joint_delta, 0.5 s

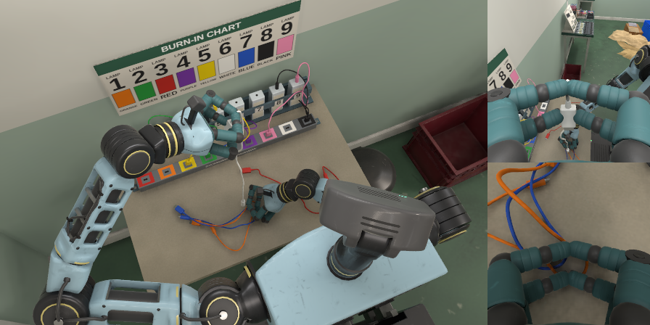R joints 2 18 -43 100 43 -51 48, 368 56 812, 19 70 -69, 96 -26 0, 0, tips 19 -4 110, 19 7 111, -19 5 109, -19 -6 109. L joints 112 71 -66 119 145 -59 70, 351 85 1411, 15 -92 -37, -99 -16 0, 0, tips 19 4 108, 19 -7 108, -19 -13 108, -19 13 108. Torso joints 772. Base. Camera -38 223 2125, 39 -14 -91, -37 -93 -1

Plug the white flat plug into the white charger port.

R473510517546478503534500t500502497i500494494m500496496r500504496 L501499500500500500501500t500486487i500520479m500521480r500480481 B500500500
